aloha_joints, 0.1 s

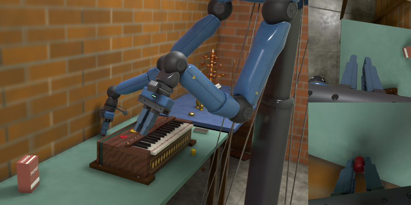R joints 31 34 31 8 -53 -30, 570 -482 26, 24 -2 -97, 8 100 0, 22. L joints 10 15 114 0 -101 -150, 576 305 322, 46 8 -88, 58 -78 23, 15. Torso joints 785. Base. Camera 833 1236 677, -29 -92 -27, -96 29 4
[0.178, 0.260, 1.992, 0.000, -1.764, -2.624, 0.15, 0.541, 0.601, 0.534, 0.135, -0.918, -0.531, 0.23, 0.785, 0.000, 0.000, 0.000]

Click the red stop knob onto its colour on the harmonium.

[0.179, 0.260, 1.994, 0.001, -1.765, -2.624, 0.15, 0.534, 0.531, 0.720, 0.124, -1.031, -0.511, 0.00, 0.785, 0.000, 0.000, 0.000]
